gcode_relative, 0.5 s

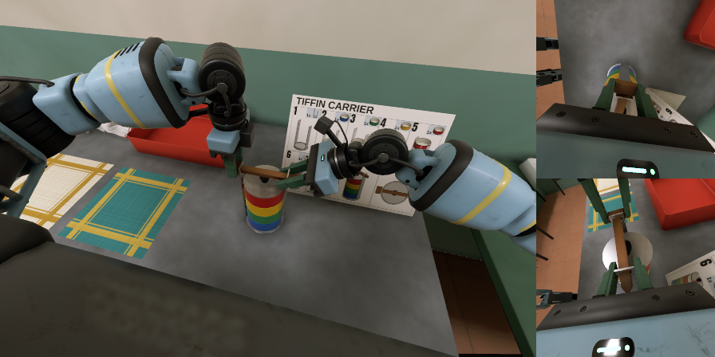R 467 58 199, -1 81 -58, 100 1 0, 28. L 464 173 214, 0 2 -100, 100 2 0, 35. Base. Head 14 50. Camera 160 19 564, 62 16 -77, 24 -97 0

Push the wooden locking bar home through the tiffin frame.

T1 G91 G1 X0.4 Y4.0 Z0.0 A0.0 B0.0 C0.0 S18.0
T2 G91 G1 X0.1 Y-3.6 Z-0.8 A0.0 B0.0 C0.0 S0.3
